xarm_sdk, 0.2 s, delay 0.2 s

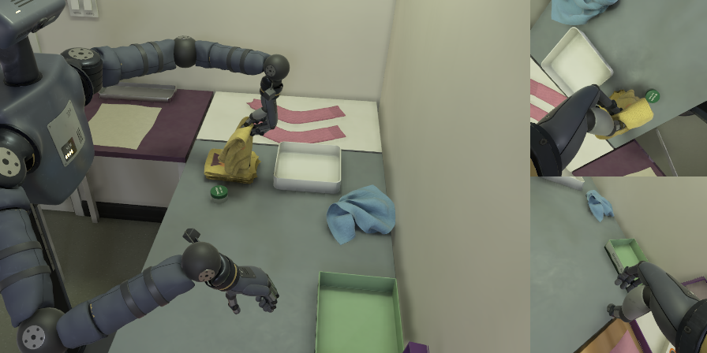R 578 -247 149, -1 0 -100, 82 57 -1, 40, tips 15 19 125, 21 74 125, 4 74 125, -13 75 122, -28 77 109. L 492 348 212, -77 0 -64, -64 1 77, 1, tips 10 -35 125, 22 -49 125, 5 -53 127, -13 -47 122, -27 -48 110. Base. Camera 688 -962 1042, -8 79 -60, 99 11 1
right.set_servo_cartesian([578.3, -246.6, 148.6, -179.6, -0.1, 124.8])
right.set_gripper_position(355)
right.move_thumb(14.8, 19.1, 124.5)
right.move_index(21.0, 74.5, 125.1)
right.move_middle(4.0, 74.0, 125.4)
right.move_ring(-12.6, 75.0, 121.6)
right.move_little(-28.0, 76.7, 109.0)
left.set_servo_cartesian([492.0, 348.3, 212.2, 129.8, -0.1, -90.4])
left.set_gripper_position(5)
left.move_thumb(9.8, -35.4, 125.4)
left.move_index(21.6, -48.6, 125.1)
left.move_middle(4.9, -53.3, 127.1)
left.move_ring(-12.5, -47.2, 122.1)
left.move_little(-27.1, -48.5, 109.5)
base.move(0.0, 0.0, 0.0)

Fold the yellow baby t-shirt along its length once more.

right.set_gripper_position(359)
right.move_thumb(14.8, 19.2, 124.5)
right.move_middle(4.0, 73.9, 125.5)
right.move_little(-27.9, 76.8, 109.0)
left.set_servo_cartesian([466.0, 302.0, 211.4, 135.6, -0.2, -90.0])
left.set_gripper_position(0)
left.move_thumb(18.0, -64.9, 113.9)
left.move_index(19.5, -35.4, 119.5)
left.move_middle(4.5, -44.0, 122.4)
left.move_ring(-12.5, -47.3, 121.9)
left.move_little(-27.0, -48.4, 109.5)
base.move(0.2, 0.0, 0.0)
